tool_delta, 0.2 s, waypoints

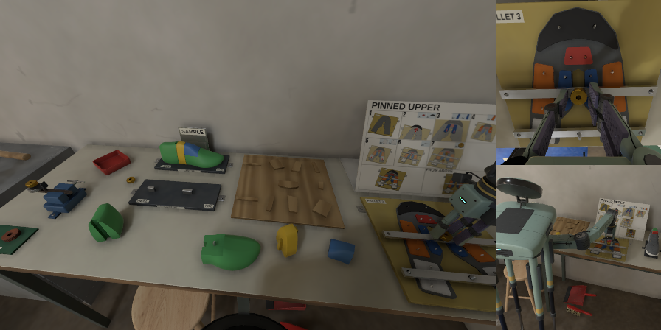R 509 442 268, 0 100 0, 99 0 -12, 35. Base. Camera 489, 0 63 77, 100 0 0

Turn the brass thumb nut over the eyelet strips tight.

R500500500500500441500 B500500500
